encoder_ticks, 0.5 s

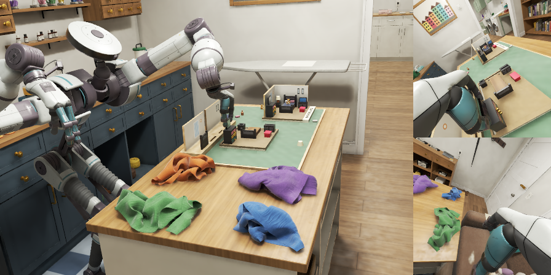R joints 133 99 -60 116 -97 92 -145, 523 -605 300, 1 1 -100, 93 -36 1, 119, tips 21 -14 152, 30 130 154, 6 130 155. L joints 157 23 -121 100 102 -105 159, 730 131 126, 3 2 -100, 7 -100 -2, 28, tips 21 -25 153, 22 -90 154, 9 -56 78. Torso joints 277. Base. Camera 1431 -1428 670, -43 83 -34, 90 44 -7
3557,3178,1363,3373,943,3100,402,119,21,-14,152,30,130,154,6,130,155,3840,2312,670,3181,3204,854,3857,28,21,-25,153,22,-90,154,9,-56,78,277,0,0,2048

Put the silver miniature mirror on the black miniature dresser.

3557,3178,1363,3373,943,3100,402,119,21,-14,152,30,130,154,6,130,155,3839,2311,669,3181,3203,855,3857,35,21,-18,153,21,-97,154,9,-55,80,277,0,0,2048
